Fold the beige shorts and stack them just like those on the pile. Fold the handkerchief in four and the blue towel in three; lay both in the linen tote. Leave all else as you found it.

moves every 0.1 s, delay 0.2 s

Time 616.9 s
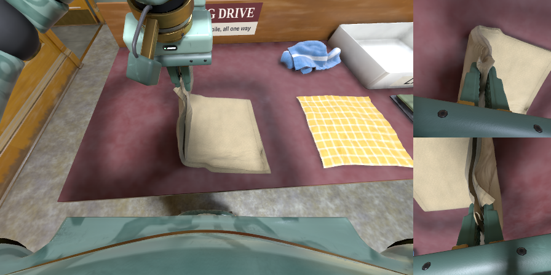C561 R485558312499598520400500495007e558505304 L484558343500600501600500505009e424526309 E500562

R483499498 L483499498 B501483500
R484499498e483504500 L484499498 B501484500
R484500498e483505500 L484499498 B501484501
R484500499 L484499499 B501484501
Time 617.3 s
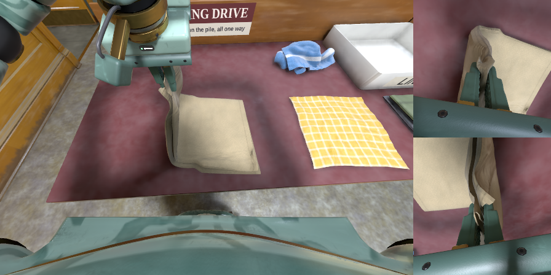C561 R477558312499598520400500495007e550505303 L476558343500600501600500505009e416526308 E500562

R485499499 L484499499 B500484501
R486499498 L486499498 B500485500
R486499498 L486499498 B501485500
R487499499 L487500499 B501486500
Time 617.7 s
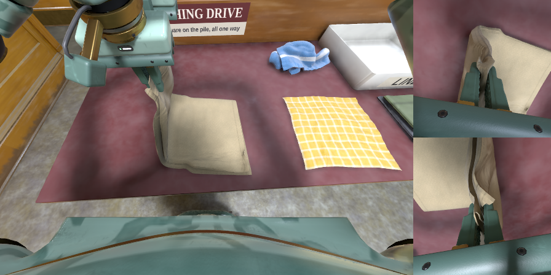C561 R471558312499598520400500495007e544506302 L470557342500600501600500505009e411527306 E500562

R488500500 L488500499 B501487501
R488499498 L488499498 B501488501
R488499498 L488499498 B501488501
R489499499 L489500499 B500489500
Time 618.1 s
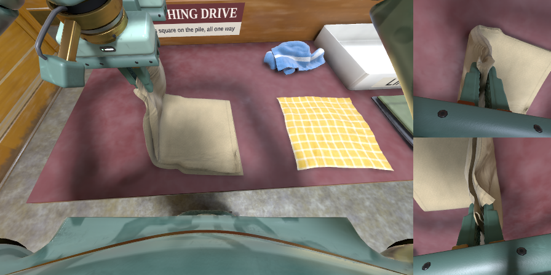C561 R466558311499598520400500495007e538506301 L464557342500600501600500505009e407527304 E500562

R491499499 L491499499 B500490500
R491499498 L491499499 B500491500
R492499499 L492499499 B501492501
R493500499500501500500 L493499499 B501492500
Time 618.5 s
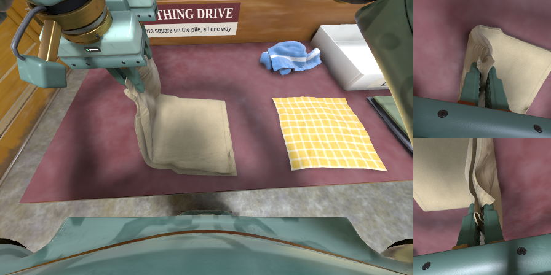C561 R461557311499598521400500495007e534506300 L460558342500600501600500505009e403527303 E500562

R494500499 L494499499 B500493500
R495499499 L495499499 B500495500
R496498499 L496499499 B500496500
R496499499 L496500500 B500497500
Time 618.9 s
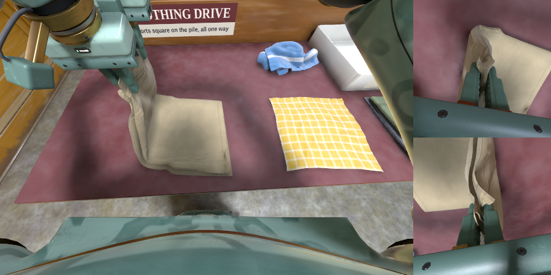C561 R459558311500598520400500496007e531506299 L457557342500600501600500504009e402527302 E500562

R498500499 B500498500
hold
L500499499
L500499499
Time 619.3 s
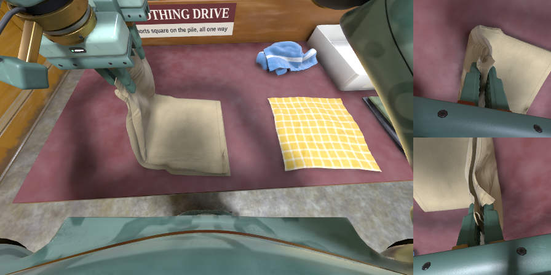C561 R458558311500598520400500496007e530506298 L457558342500600501600500505009e401528302 E500562

hold
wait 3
R505502499500500502500 L506503499500501501500
R511506500500501503500 L512506499499501503500e511493505
R516508500500501504500 L516508500499501504500e514492506
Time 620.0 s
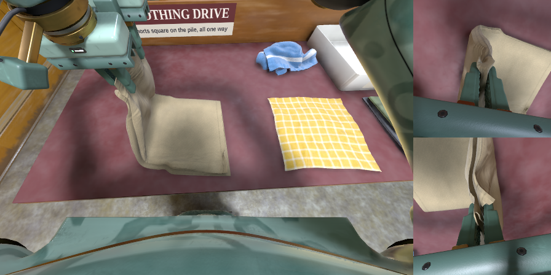C561 R459558311498598521400499496007e532507299 L458559342499600500600501504009e402528302 E500562

R517509500500500505500 L517509501500501504500
R518510500500500506500 L518511500500500505500
R520512500500500506500 L520512500500500506500
R522513501500500506500 L522513500500500506500
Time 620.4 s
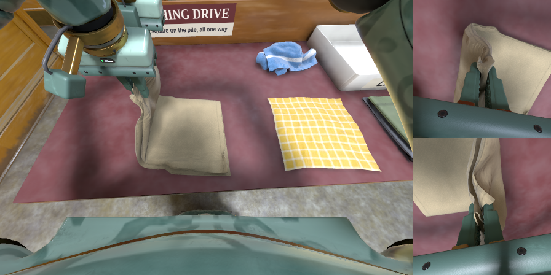C561 R465562311492597521400492497007e542510304 L464563342493600500600507503009e409526305 E500562

R522514501500500506500 L522514500500500506500
R523516500499500506500 L523515500500500506500
R524517500499500506500 L524517501500500507500
R525518500500500507500e537526506 L524518501500500507500
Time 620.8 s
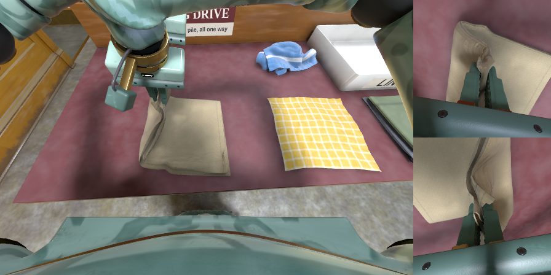C561 R475569312483596520402483497007e556516308 L474569342483599499599517503009e420526309 E500562

R524518501500500507500 L524518500500500507500
R524519501499500507500 L524519500500500507500
R523520501499500507500 L523519500500501508500
R523521500500500507500 L522520500500500508500
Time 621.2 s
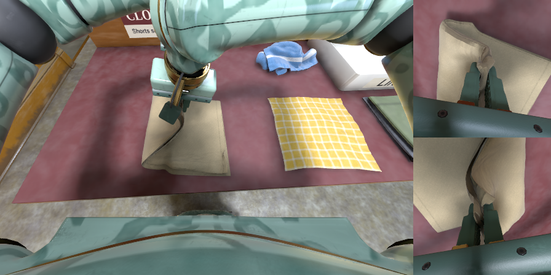C561 R485577312473594520404473497007e572527309 L484577342473596499596527503009e434528311 E500562

R522520500500500507500 L521519501501500507500
R520519500500500507500 L520519501501500506500
R519519500500500507500 L519519500500501506500
R518518500500500506500 L518518500500500506500
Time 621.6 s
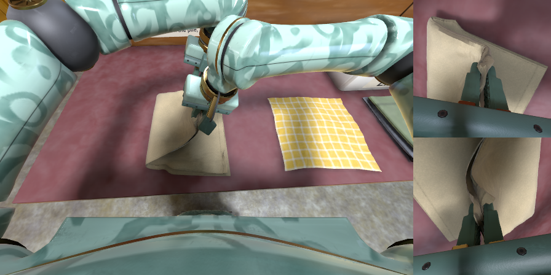C561 R494585312463591520407462497007e587539306 L493585343462593499593538503008e449532311 E500562

R516517500500500505500 L517516500500500506500
R515516500499500505500 L514515500500500505500
R513514500499500505500 L513514500500500505500
R511512500500500504500 L512512500500500504500
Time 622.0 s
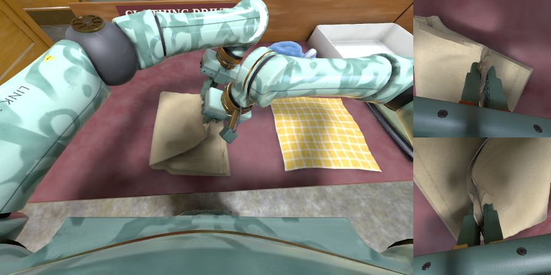C561 R501593312455587519411455497007e598549300 L500593343454589498589546503008e462538308 E500562

R510510500500500503500 L510510500501501503500
R506506500500500502500 L505505500501501502500
hold
hold
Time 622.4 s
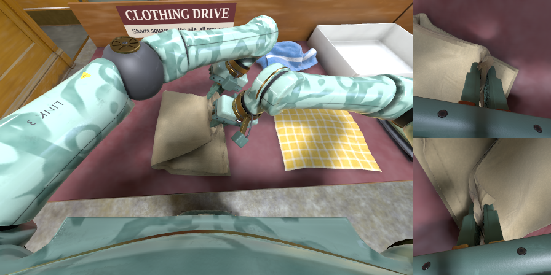C561 R505597313451585519413450497007e604554295 L504597343450586499586550503008e471542305 E500562

hold
hold
hold
hold
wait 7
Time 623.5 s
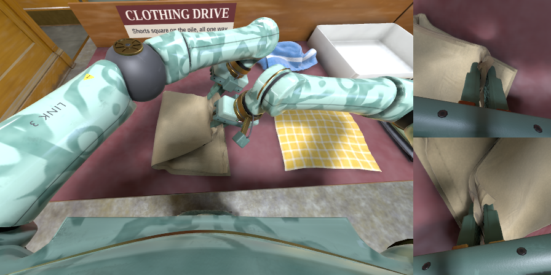C561 R505597313451585519413450497007e604554295 L504597343450587499587550503008e471542305 E500562

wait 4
R504501499501500498500 L504501500500499497500
R508502500501500494500 L508503500500499494500
R509503500501500490500 L509503500500500490500
R508502500500500487523 L508502500500500487523
R507501500500501485500 L507501500501500485500
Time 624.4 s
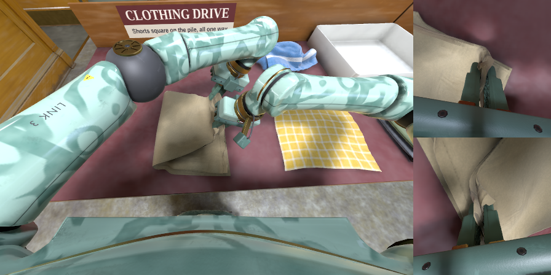C561 R507598313457588520410457496007e603551296 L506598343457590498590543503008e469542305 E500562

R507500500501501484523 L508501500501500484519
R508499499501500484500 L509500500501500484500
R510500500501500485500 L510500500500500485500
R512501500500500487500 L512501500500500486500
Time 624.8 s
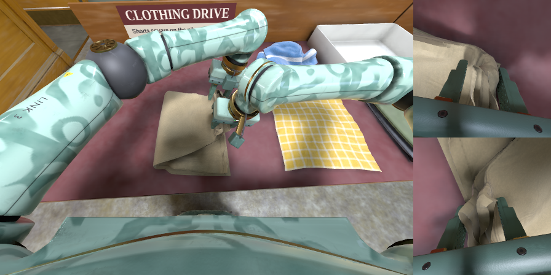C561 R511599313478595521402478497040e595543302 L510599344478598499598522504040e458544309 E500562

R515501500500500488500 L514502500501500488500
R519501500500500489500 L518501500501500489500
R522501500500500490500 L522501500500500490500
R523500500500500490500 L524501500500500491500
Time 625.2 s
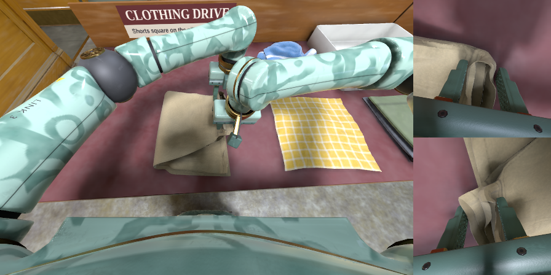C561 R517600313496598521400496497040e592537304 L516600344497600500600503504040e454548309 E500562

R523500500501500490500 L524501500501500490500
R522499500501500490500 L522499500501500490500
R520496500500500491500e502491498 L520496500501500490500
R515486500500500492500e500486499 L516486500501500492500
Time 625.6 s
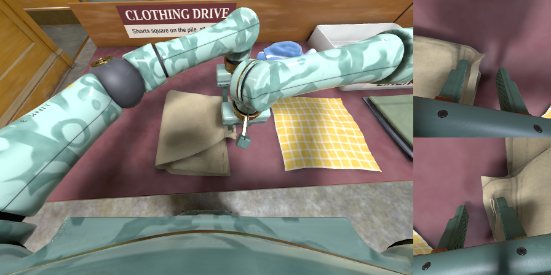C561 R527600313509597522401510497040e593532303 L526600344511599500599489504040e457551308 E500562

R510475500500501494500 L510474500500500495500
R501466499500500498500 L501465500500500498500
R491461498500500501510 L492461499500500501510
R481464498500500504500 L481464498500500504500
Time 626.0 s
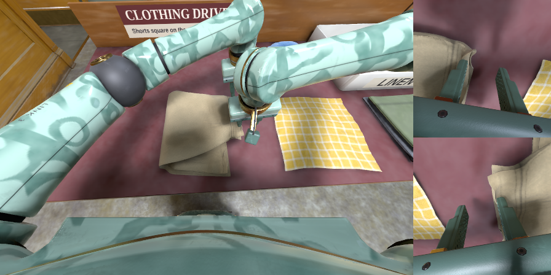C561 R531590313517596521402518497040e593524302 L530590344518598500598482504040e457547309 E500562

R476470498500500505500 L475470499500500506500
R483482499500500504500 L482482499
R493493499
hold
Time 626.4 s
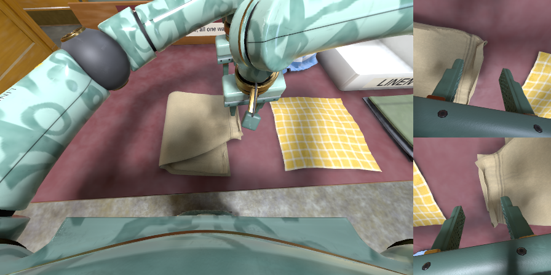C561 R524578313512597522401513497050e589515302 L522578344513599501599487504050e453539310 E500562

hold
hold
hold
hold
R490501496499500500512 L490501498500500500512
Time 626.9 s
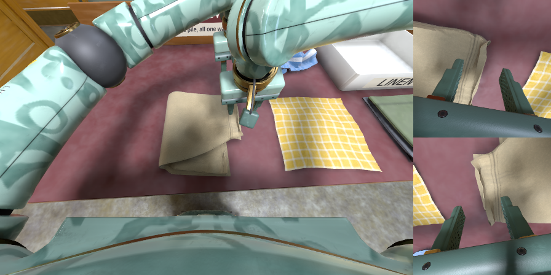C561 R523578313511597522401512497050e589515302 L522578344513599500599487504050e453539310 E500562

R479502492497500500500e479500508 L479501497
R470502488496500500500e470501510 L469502497
R466502486496501500500 L466503497
R462503485496501500500 L462503496
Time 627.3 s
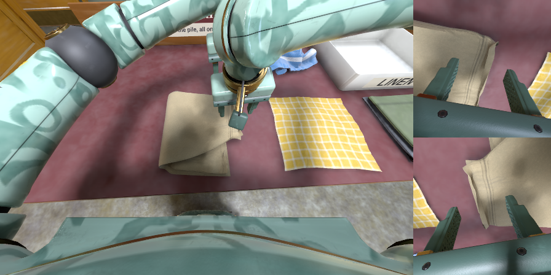C561 R514579309511598517401512497062e581515304 L513579343513599501599487504062e444540311 E500562

R459504483495500500500 L458503495
R456504482495500500500 L455503495
R455503482495501500500e455505503 L454504495
R455503482495501501500 L455504495499500501500
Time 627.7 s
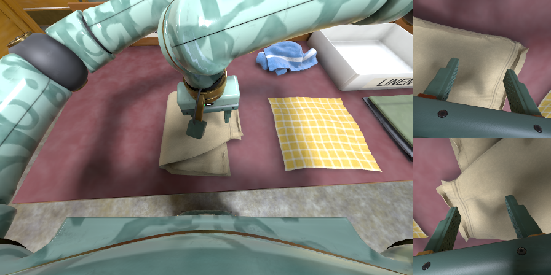C561 R499581304512599511401513497062e563514307 L497580342513599501599487504062e427543311 E500562

R457504483495500501500 L458503496
R461504484496500500500 L461502496
R464503486496500500500 L463503496
R470502488496500501500 L469503496
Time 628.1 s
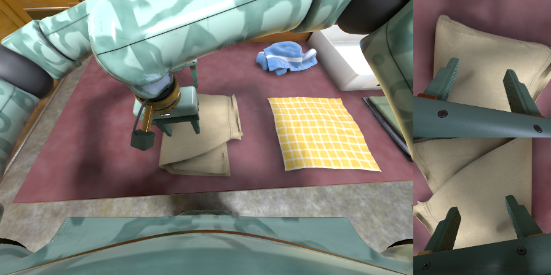C561 R479582296513599504401513497062e544516306 L477582341512599500599488504062e411545306 E500562

R476502490497500501500 L476502497
R487501494 L487500498
L495499499
hold
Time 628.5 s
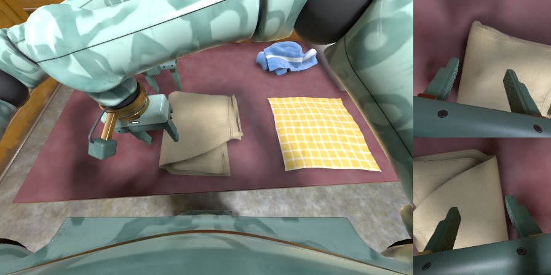C561 R470583293512599500401512496062e534517304 L469583340512599500599488504062e402546302 E500562

hold
hold
hold
R500506500 L501506500
R500513500e499513503 L501514500
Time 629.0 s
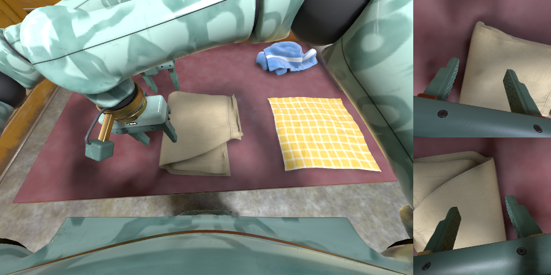C561 R470583293512599500401512496062e534517304 L468583340512599500599488504062e402545302 E500562

R500520499 L501521500
R500523500 L501522500501500500500e501520497
R501524499500501500500 L501524500
R501523499 L501524500
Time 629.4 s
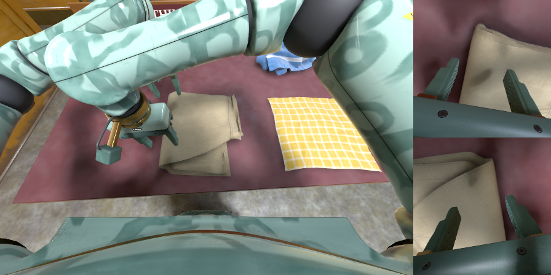C561 R470591293512599500401512496062e534523305 L469591340512599500599488504062e402551301 E500562

R501521499 L501521500
R500517500 L501516499
R500509500 L500509499
hold
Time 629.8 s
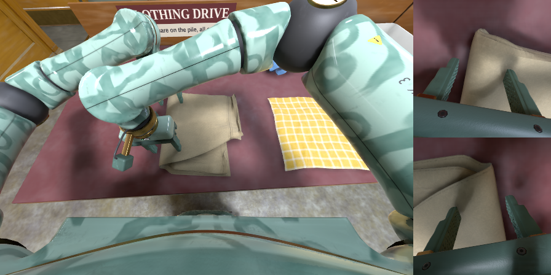C561 R470600293512599500401512497062e533529306 L469600340512599501599488504062e403558300 E500562

hold
L500499500500501500500
hold
hold
R500500499
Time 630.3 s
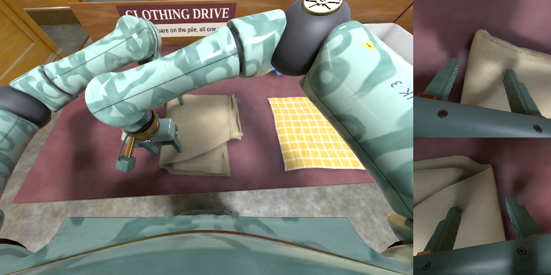C561 R470601293512599500401512497062e533530306 L469601340512599501599488503062e403558300 E500562

R500501499 L501501499
R500502499 L501503499
R501502500 L501503499
R501502500 L500503500
R501502499 L500503500
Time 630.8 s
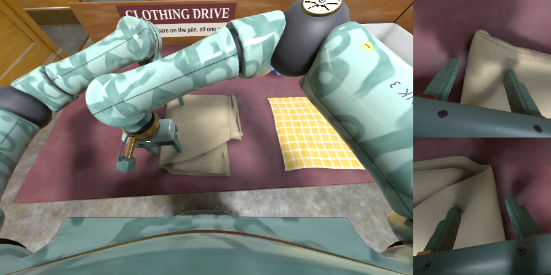C561 R470601293512599500401512497062e533530306 L469602340512599500599488503062e403559300 E500562

R500503499 L501503499
R500503499 L501503499
R501502500 L501503499
R501502500
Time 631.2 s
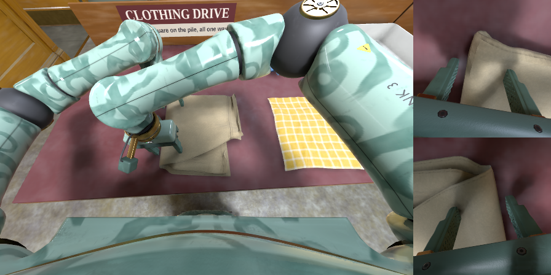C561 R471603293512599500401512497062e533531306 L469603340512599501599488503062e403560299 E500562

R500503500 L500502500
R500503500 L500502500
R501502500501500500492 L500502500500500500493
R503501500 L502502500
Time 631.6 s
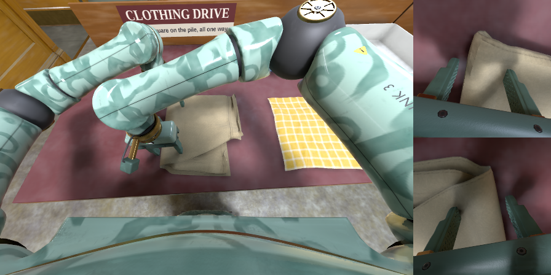C561 R471604293512599500401512497062e533532306 L469603340512599501599488503062e403560300 E500562

R504501500500500499492 L504503500500500500490
R505501500 L504503500500500499500
R505502500500500498492 L504503500500500499492
R505502500 L505503500500500499500
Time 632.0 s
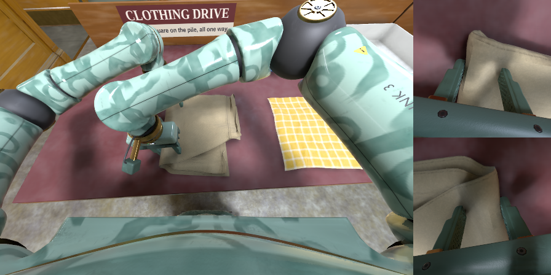C561 R472604293513599501401513497046e534531306 L471603340513599501599487503047e404561300 E500562

R505502500500500499492 L504503500500500499492
R506502500500500499500 L504503500
R505502500500500498490 L504503500500500499490
R505502500 L505503500
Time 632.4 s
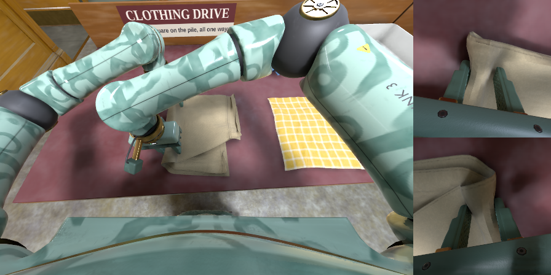C561 R474604293515599501401515497032e534530307 L472603341516599501599484503033e404561300 E500562

R505503500499500499490 L504504500500500499490
R506502500499500499500 L505503500
R506502500500500498490 L504504500500500500490
R505502499 L504503500500500499490
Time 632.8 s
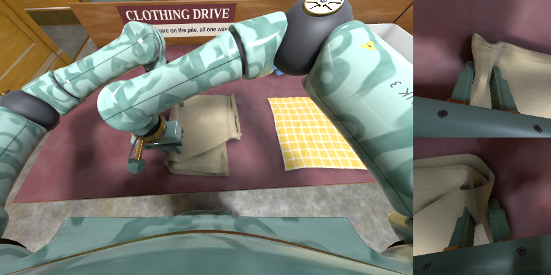C561 R476603294517598501402517497020e535530307 L474603341518598501598482503021e405562300 E500562

R504502499500500498491 L503503500500500499490
R503502499499501498491 L502503500500500499490
R502503499499501499491 L501503500500500499491
hold
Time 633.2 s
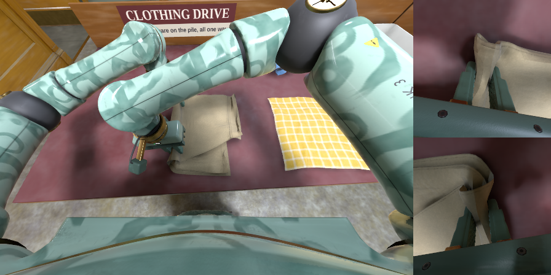C561 R477603293520598502402520497017e534528306 L475602340520598501598480503018e405562300 E500562

R501502500
hold
hold
hold
hold
